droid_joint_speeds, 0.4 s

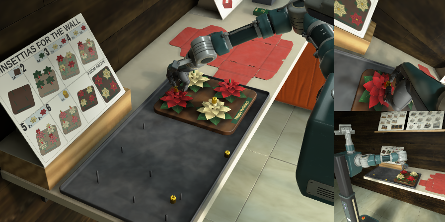R joints 101 60 -124 91 56 -48 73, 618 -360 83, 1 -1 -100, 92 -38 1, 4, tips 18 33 106, 18 59 108, 6 45 63, -10 42 56, -22 41 51. Torso joints 731. Base. Camera 32 806 955, 38 -71 -60, -88 -47 -1

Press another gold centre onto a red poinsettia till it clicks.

[-0.23, 0.00, 0.21, -0.07, -0.08, 0.00, -0.02, 1.00, 0.000, 0.000, 0.000, 0.000, 0.000, 0.000, 0.000, 0.000, 0.000, 0.000, 0.000, 0.000, 0.000, 0.000, 0.000, 0.017, -0.001, 0.000, -0.002]
